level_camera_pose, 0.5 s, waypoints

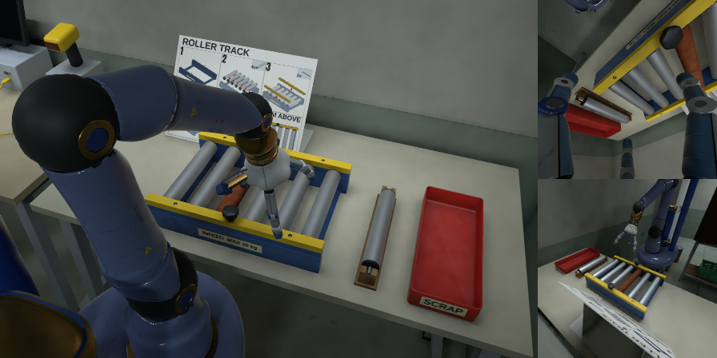R 31 640 694, 21 94 27, -1 -28 96, 142, tips 0 -82 147, 71 41 147, -71 41 147. Base. Camera 841, 1 65 76, 100 -2 0
R508660424521594527499472596142t500500500i500500500m500500500 B500500500

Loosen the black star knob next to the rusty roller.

R508660423521594528499472596142 B518582516
